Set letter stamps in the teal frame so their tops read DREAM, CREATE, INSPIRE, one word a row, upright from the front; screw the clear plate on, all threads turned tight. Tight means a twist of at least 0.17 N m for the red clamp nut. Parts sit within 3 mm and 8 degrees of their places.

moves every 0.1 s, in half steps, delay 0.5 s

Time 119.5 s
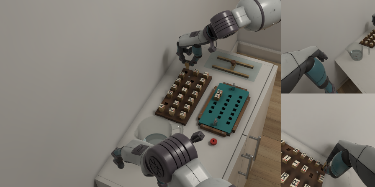C548 R526784537492600502412492547003t521540653i524574655m509553589e658737575 L486731382501600499577499436119t522514652i530370654m506370654e571709277

R547504411m500501497e464498486
R535524435e473510491
R521536461
R510538483m500501498
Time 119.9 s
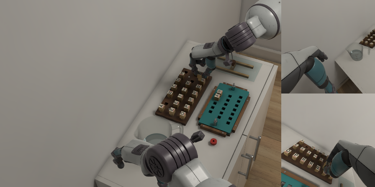C548 R537782517492600503413492548003t521540653i524574655m509554584e657735575 L486731382501600499577499436119t522514652i530370654m506370654e571709277

R503528495
R500516500
R500508500
hold
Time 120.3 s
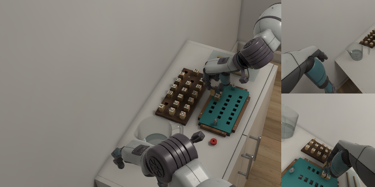C548 R547784499492600503413492549003t521540653i524574655m509555580e651736573 L486731382501600499577499436119t522514652i530370654m506370654e571709277

hold
hold
R500502500500502500500
R498504499500506500500
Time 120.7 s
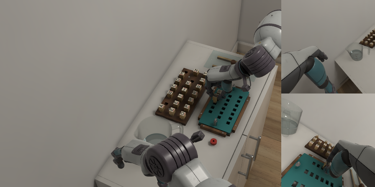C548 R549790497493600502413493549004t521540653i524574655m509556578e650740572 L486731382501600499577499436119t522514652i530370654m506370654e571709277

R498506499
R500506500500502500500
R500506500
R500508500
R500508500
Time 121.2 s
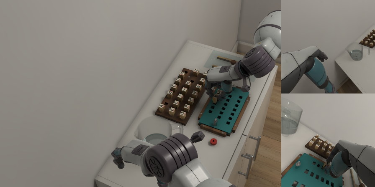C548 R549790496493600502413493550004t521540653i524574655m509556578e650740572 L486731382501600499577499436119t522514652i530370654m506370654e571709277

R500510500
R500510500
R500510500
R500510500e502500501
